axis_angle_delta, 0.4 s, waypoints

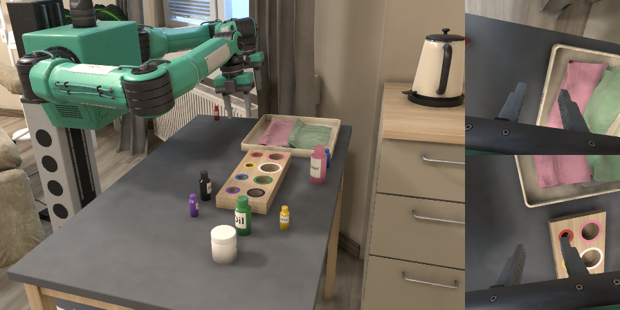R 550 4 946, 13 1 -99, 99 0 13, 49. L 508 299 949, 12 0 -99, 99 -1 12, 46. Base. Camera 916 -1163 1355, -29 87 -41, 95 30 -4

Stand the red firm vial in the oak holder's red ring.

right position: -2.1 -6.8 -0.4; rotation: -0.05 1.00 0.00 2.8
left position: -5.4 1.0 -0.8; rotation: -0.07 1.00 0.02 2.8
base: 0.0 0.0 0.0
